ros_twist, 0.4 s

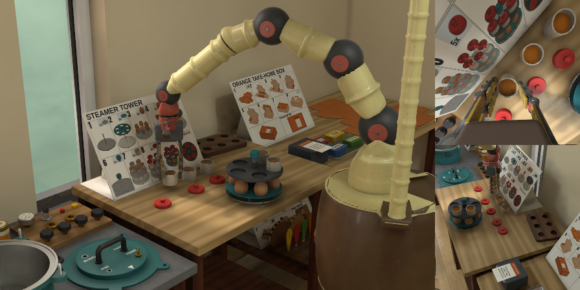R 705 -79 59, 0 0 -100, -97 -26 0, 48. Base. Camera 75 1824 928, 22 -91 -36, -97 -24 0

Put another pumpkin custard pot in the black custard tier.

twist: {linear: {x: -0.050, y: 0.057, z: 0.075}, angular: {x: 0.00, y: 0.00, z: 0.00}}
gripper: {position: 0.042}
cmd_vel: {linear: {x: 0.000, y: 0.000}, angular: {z: 0.000}}
